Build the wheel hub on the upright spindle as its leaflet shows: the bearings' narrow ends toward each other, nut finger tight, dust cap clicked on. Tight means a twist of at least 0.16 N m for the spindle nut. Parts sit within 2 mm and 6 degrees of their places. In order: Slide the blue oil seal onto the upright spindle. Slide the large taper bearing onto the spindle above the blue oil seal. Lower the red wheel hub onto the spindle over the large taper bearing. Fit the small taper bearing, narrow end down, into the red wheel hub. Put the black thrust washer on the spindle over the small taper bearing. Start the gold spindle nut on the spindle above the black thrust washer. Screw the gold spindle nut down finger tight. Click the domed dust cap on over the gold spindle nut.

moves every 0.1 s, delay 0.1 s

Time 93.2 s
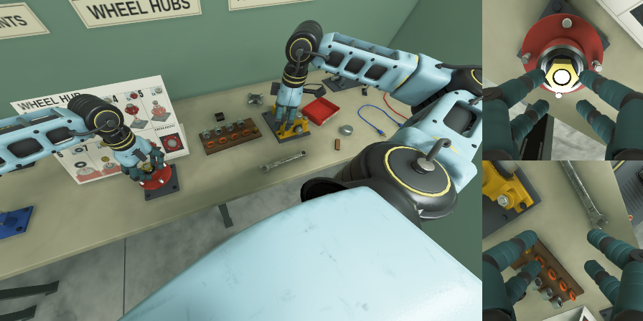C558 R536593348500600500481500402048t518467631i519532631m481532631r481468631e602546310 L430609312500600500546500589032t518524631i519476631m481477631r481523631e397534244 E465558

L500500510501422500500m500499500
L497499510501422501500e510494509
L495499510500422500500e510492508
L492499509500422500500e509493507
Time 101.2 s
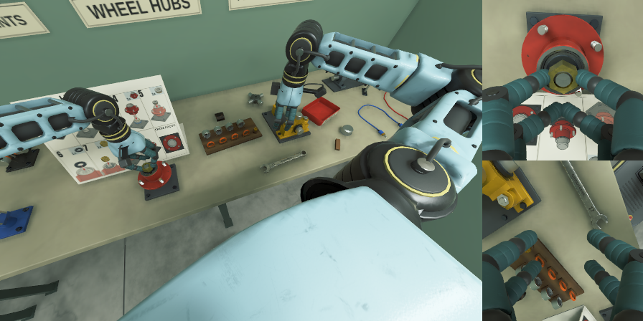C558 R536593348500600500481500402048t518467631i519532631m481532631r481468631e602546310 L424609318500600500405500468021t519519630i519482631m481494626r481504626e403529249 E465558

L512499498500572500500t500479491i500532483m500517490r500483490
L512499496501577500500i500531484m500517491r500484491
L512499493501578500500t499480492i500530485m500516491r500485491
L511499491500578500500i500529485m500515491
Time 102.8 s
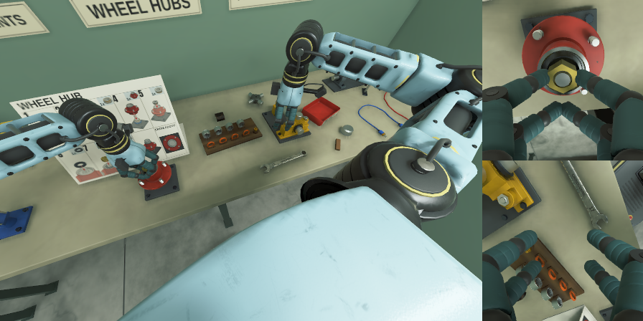C558 R536593348500600500481500402048t518467631i519532631m481532631r481468631e602546309 L426610309500600500600500509021t519518630i519481631m481494627r481505626e395536241 E465558

L489499501500579500500i500524490
L490499504500579500500
L492499506500579500500e502506504
L494499508500579500500t500487496i500523491m500508496e504503506
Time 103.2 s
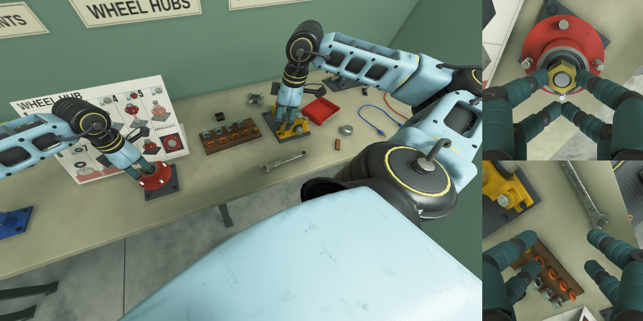C558 R536593348500600500481500402048t518467631i519532631m481532631r481468631e602546310 L423610310500600500571500429021t519518630i519481631m481493627r481505627e394538240 E465558

L496499509500578500500
L498499508500565500500t500488496r500493497
L499500505500542500500i500522491m500506497r500494497
L500500501t500494498i500511496m500503498r500497498
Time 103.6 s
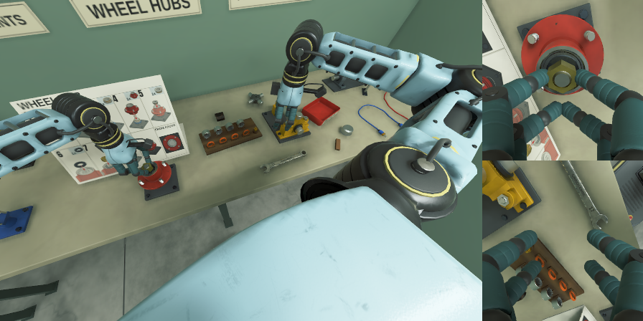C558 R536593348500600500481500402048t518467631i519532631m481532631r481468631e602546310 L421609314500600500498500400021t519518631i519481631m481493627r481505627e395540242 E465558

Lt500499500i500499500m500501500r500499500
L500499496500488500500t500502500i500498500m500498500r500502500
L500499492500463500500t500504500i500496500m500496500r500504500
L502499489500441500500t500506500i500495500m500490502r500511502
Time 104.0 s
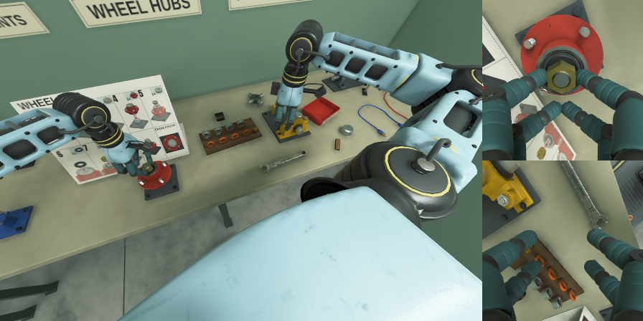C558 R536593348500600500481500402048t518467631i519532631m481532631r481468631e602546310 L421609314500600500494500400026t519520631i519478631m481492628r481507627e395540243 E465558

L504500488500429500500m500488503r500513503
L506500488500424500500t500502500i500499500m500489503r500512503e498493496
L508500490500422500500i500501500m500492502r500509502
L509499491500422500500
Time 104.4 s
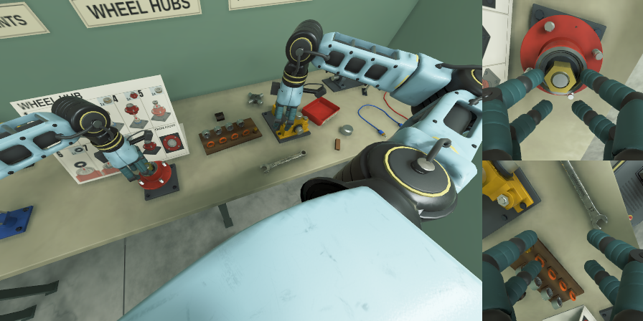C558 R536593348500600500481500402048t518467631i519532631m481532631r481468631e602546310 L423610311500600500565500424034t519525631i519474631m481480630r481519630e394539241 E465558

L511499494500422500500
L512499496500422500500
L512499499500422500500m500499500e506492506
L511500501500422500500
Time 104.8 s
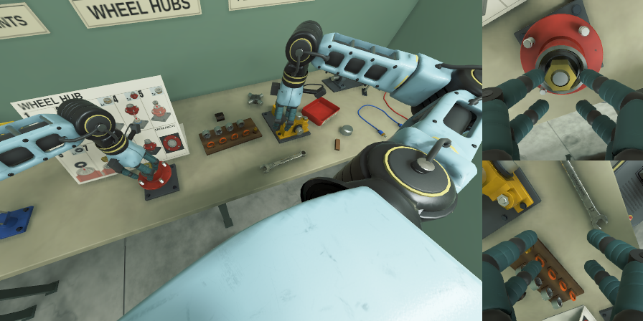C558 R536593348500600500481500402048t518467631i519532631m481532631r481468631e602546310 L426610309500600500600500500034t519525631i519475632m481477631r481523631e394537241 E465558

L511500504500422500500
L509500506500422500500
L507499508501422500500
L505499510501422500500
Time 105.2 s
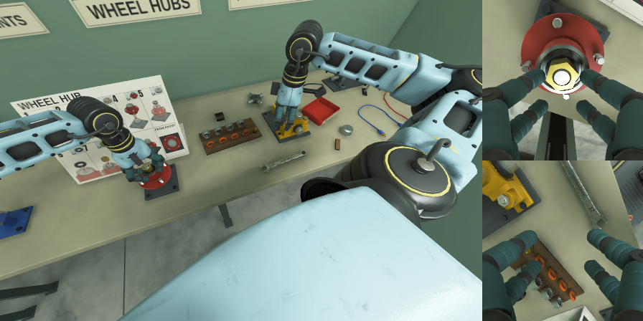C558 R536593348500600500481500402048t518467631i519532631m481532631r481468631e602546310 L429610311500600500565500576033t519525631i519475632m481476631r481523631e396535244 E465558

L503499510500422500500
L500499511500422500500e511494511
L498500510500422500500
L495500510500422500500
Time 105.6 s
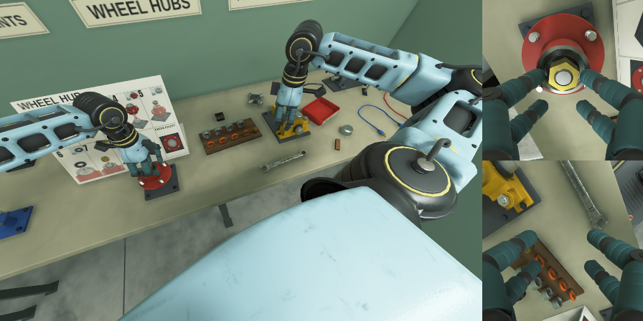C558 R536593348500600500481500402048t518467631i519532631m481532631r481468631e602546310 L430610314500600500483500599033t519525631i519475632m481476631r481523631e399534247 E465558

L493499509500422500500
L490499507500422500500
L489499504500422500500
L488500502500422500500
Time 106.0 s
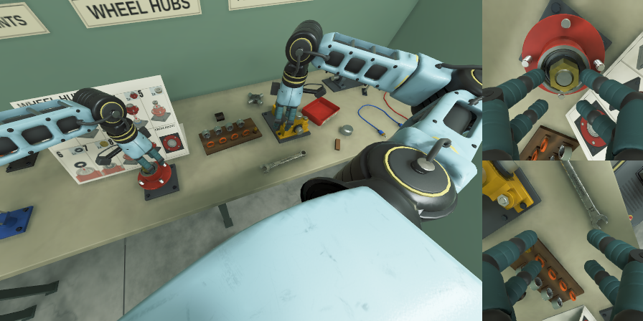C558 R536593348500600500481500402048t518467631i519532631m481532631r481468631e602546310 L428610318500600500414500551033t519525631i519475632m481476631r481523631e402532249 E465558

L488499499500422500500e503491500
L489499498500435501500t500488500i500512499m500511500r500489500
L493499497500457501500
Lt500498499i500506498m500504499r500496499
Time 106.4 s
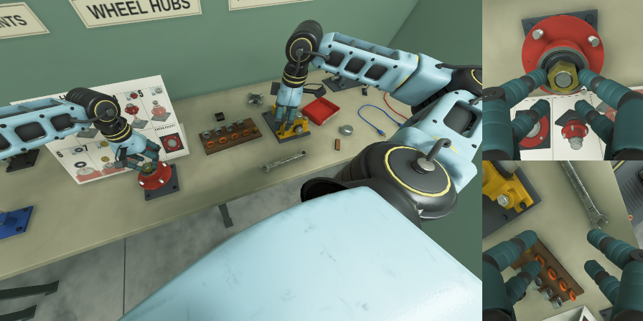C558 R536593348500600500481500402048t518467631i519532631m481532631r481468631e602546310 L424610318500600500404500473024t519520632i519479631m481481631r481519631e402530249 E465558

Lt500490495i500518492m500514493r500487494
Lt500480490i500531484m500526485r500475486
Lt500476488i500536479m500530481r500471482
Lt500482492i500528486m500514492r500487492
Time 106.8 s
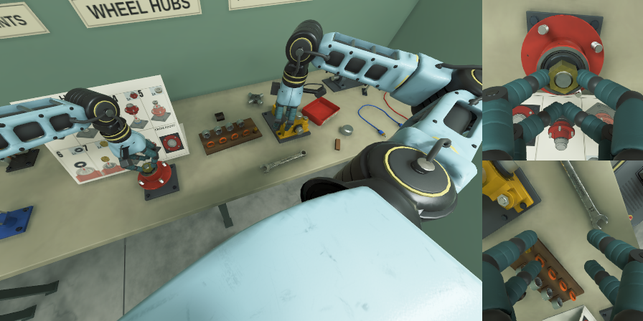C558 R536593348500600500481500402048t518467631i519532631m481532631r481468631e602546310 L424610318500600500407500462021t519519630i519482631m481495626r481506626e403529249 E465558

Lt500489496i500519492m500504498r500496498
Lt500491497i500515494m500501500r500499500
hold
Lr500498499
L500498498
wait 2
L504498499500522500500
L507498500500544500500
L510498499500562500500
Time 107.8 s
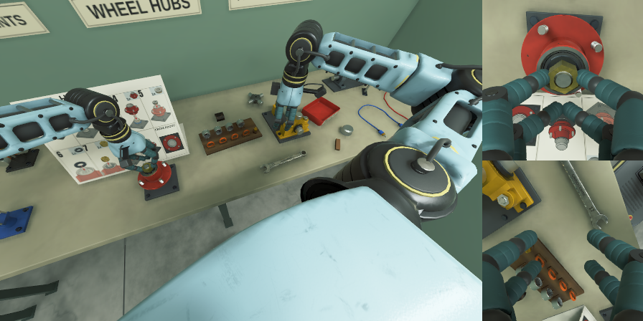C558 R536593348500600500481500402048t518467631i519532631m481532631r481468631e602546310 L424610318500600500406500466022t519520630i519481631m481494626r481507627e403529248 E465558

L511498498500568499500t500488496i500520492m500506497r500494497
L511498496500570499500t500485494i500523490m500510495r500490495
L511498494500571500500t500482493i500527487m500513493r500487493
L510498492500572500500t500480491i500530484m500515490r500484490
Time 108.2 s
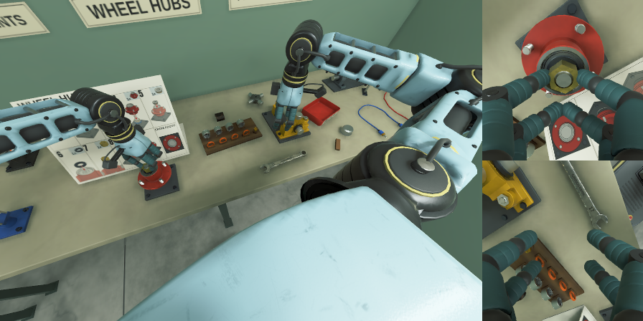C558 R536593348500600500481500402048t518467631i519532631m481532631r481468631e602546310 L428610318500600500407500536022t519520630i519482631m481494626r481506626e402532249 E465558

L508498490500572500500t499478489i500533481m500518488r500481488e496504497
L507498489500571500500t499477489i500534480m500519487r500480487e495502495
L505498488500571500500e494502494
L503498487500571500500e493503493
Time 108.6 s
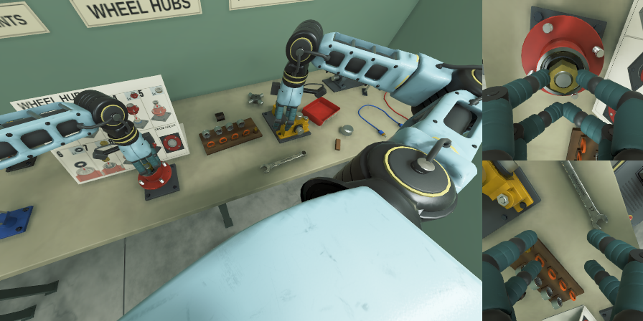C558 R536593348500600500481500402048t518467631i519532631m481532631r481468631e603546310 L430610315500600500460500592021t519519630i519482630m481495626r481506626e401533248 E465558

L501498487500571500500e492505492
L499498487500572500500e492504491
L497498488500572500500
L495498489500572500500
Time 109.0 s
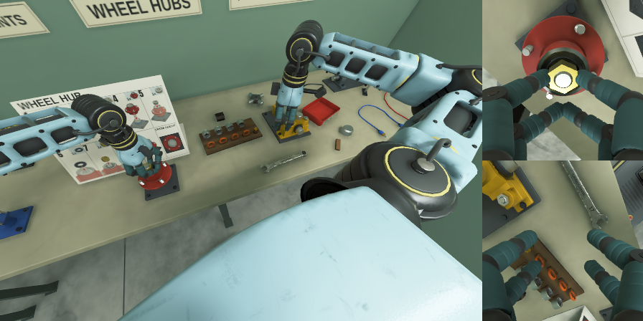C558 R536593348500600500481500402048t518467631i519532631m481532631r481468631e603546310 L430610312500600500537500593021t519519630i519482630m481495625r481506626e398534245 E465558

L494498490500569500500
L494498492500559500500
L496498494500547500500
L497498495500538500500
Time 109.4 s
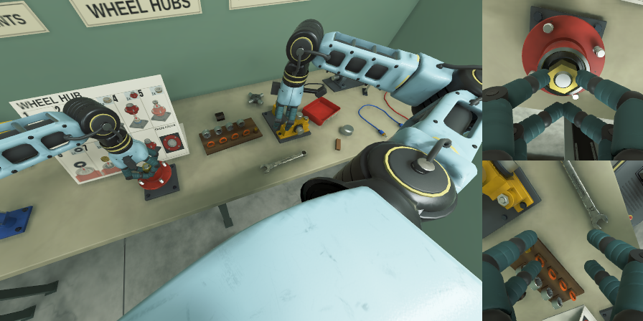C558 R536593348500600500481500402048t518467631i519532631m481532631r481468631e603546309 L428610309500600500591500541021t519519630i519482631m481495625r481506626e396536242 E465558

L497498496500533500500
L497498496500532499500
L497498497500532499500
L497498497500532499500e499501499
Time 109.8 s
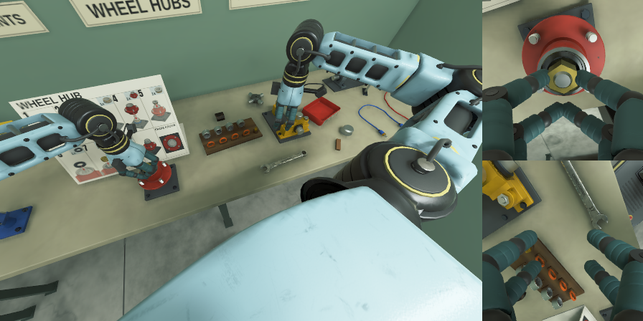C558 R536593348500600500481500402048t518467631i519532631m481532631r481468631e603546309 L426610309500600500600500502021t519518630i519482631m481495625r481506626e395537241 E465558

L497498497501531500500i500535479
L497498498501531500500
L497498498500530500500
L497498498500525500500
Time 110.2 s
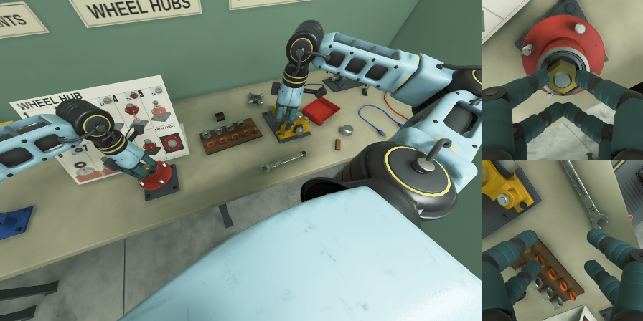C558 R536593348500600500481500402048t518467631i519532631m481532631r481468631e603546309 L425610309500600500595500468021t519518630i519481631m481495625r481506626e394538240 E465558

L500499498500500500500
hold
hold
hold
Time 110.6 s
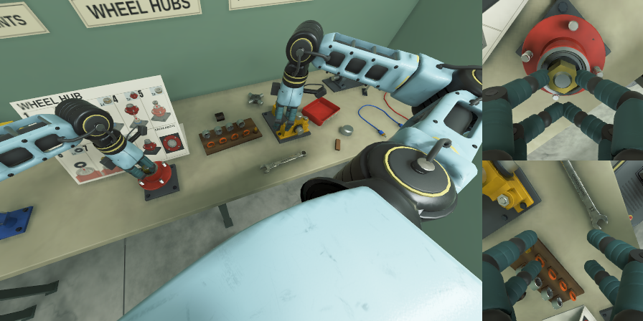C558 R536593348500600500481500402048t518467631i519532631m481532631r481468631e602546309 L424610309499600500590501457021t519518630i519481631m481495625r481506626e394538240 E465558

hold
L500499497500500500500
L500499497500504500500
L499499498500509500500
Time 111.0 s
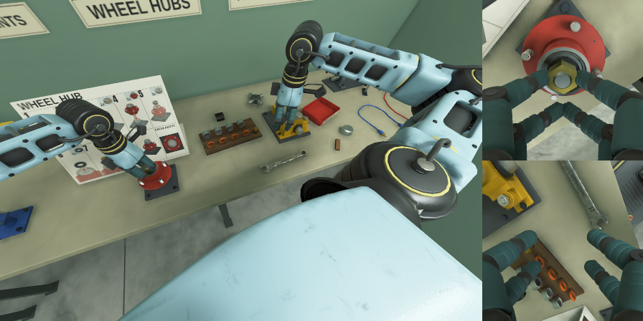C558 R536593348500600500481500402048t518467631i519532631m481532631r481468631e602546310 L424610309499600500591501459021t518518630i519481630m481495625r481506626e394538241 E465558

L498499498500513499500
L498499499500515499500
L498499499500514499500
L499499499500513500500
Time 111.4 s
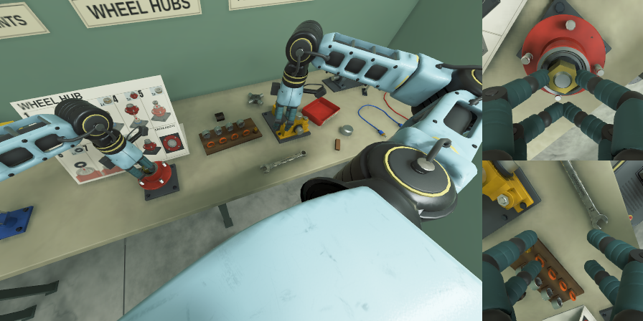C558 R536593348500600500481500402048t518467631i519532631m481532631r481468631e602546310 L423610310499600500585501447021t519518630i519481630m481495625r481506626e394539241 E465558

L499499498500509500500
hold
L500499498500500500500
hold
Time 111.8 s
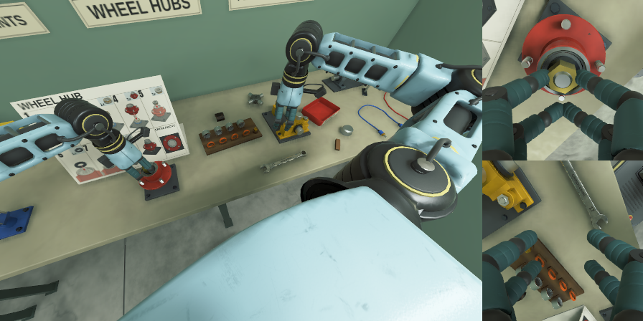C558 R536593348500600500481500402048t518467631i519532631m481532631r481468631e602546310 L423610310499600500580501440021t519518630i519481630m481495625r481506626e394539241 E465558

hold
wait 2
R502499499 Lt500480491i500534480m500518488r500481488
R512500502 Lt500490497i500518493m500509495r500491495
R525501506 Lt500501500i500499500m500499500r500501500
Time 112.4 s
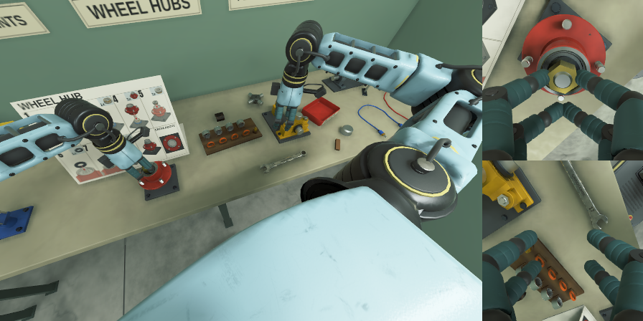C558 R536593348500600500481500402048t518467631i519532631m481532631r481468631e602546310 L423610310499600500581501442021t519518630i519481630m481495625r481506626e394539241 E465558

R545502512 Lt500502500i500497500m500498500r500502500
R562503517 Lt500504500i500496500m500496500r500504500
R574504521 Lt499506500i500495500m500489502r500511502
R579505522 L500498499t499506501i500495500m500486504r500514504
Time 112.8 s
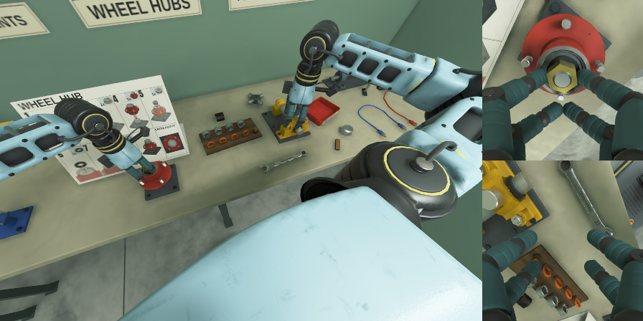C558 R548594352500600500481500402048t518467631i519532631m481532631r481468631e607546303 L423610310499600500581501441027t519521630i519478631m481493626r481508626e394539241 E465558

R581505523e513500473 L500488499t499502501i500497500m500486504r500513504
R582505523e509502479 L497475497t500500501m500490503r500509503
R583505523e506503486 L487464485500498500500r500506501
R583505523e502502494 L474460470500496500500m500496501
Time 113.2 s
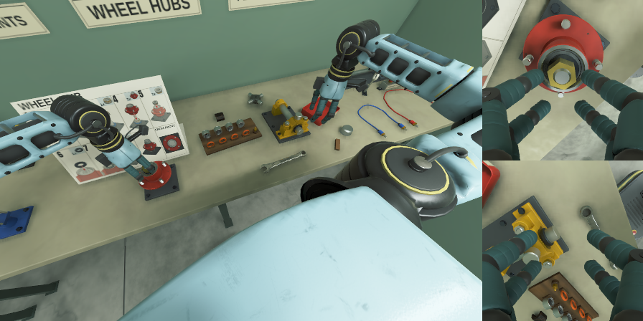C558 R573596360499600499481499402048t518467631i519532631m481532631r481468631e611545293 L423607310499600500581501441036t518526631i519474631m481478630r481522630e393538240 E465558

R582507523 L459466454500494500500
R581511522 L449476443500493499500t500501500
R577521522 L443486437500492499500
R571533520 L442492434499491499500
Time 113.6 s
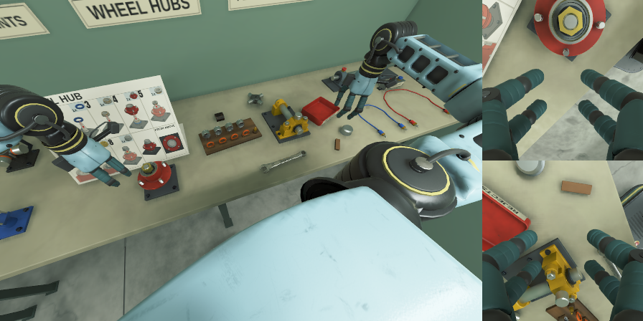C558 R600598367499600499481499402048t518467631i519532631m481532631r481468631e612546292 L412596299499600501584501445036t519526631i519474631m481475631r481526631e386533226 E465558

R558549517 L443494435499491500500r500500501
R544559512 L446496438498492500500e495509433
R527557507 L455497448e500506447
R514547503 L465498460
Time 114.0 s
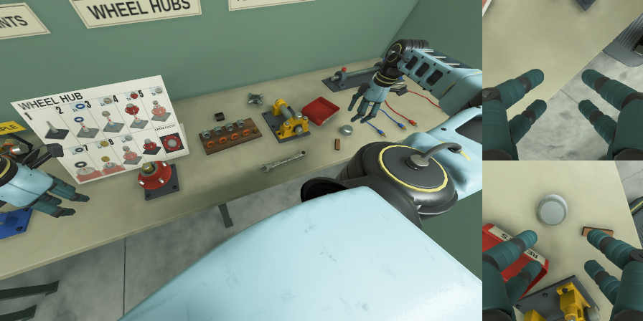C558 R620612374498600499481498402048t518467631i519532631m481532631r481468631e609546299 L394593279500600501588501453037t519526631i519474631m481474631r481526631e382536203 E465558

R506529501 L478499475499498500500
hold
R500504500
L499500497
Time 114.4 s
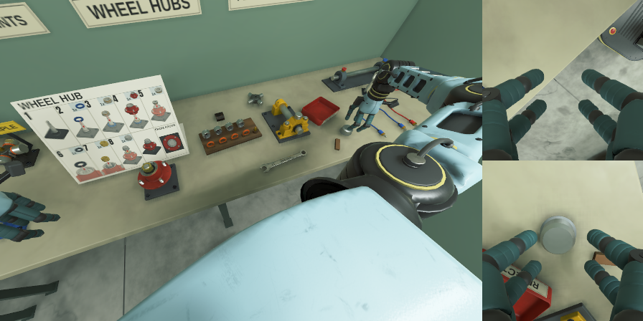C558 R624624375500600500481499402048t518467631i519532631m481532631r481468631e607548303 L385593269500600500590500456037t519526631i519474631m481474631r481526631e382537192 E465558

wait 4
L499500499
hold
hold
hold
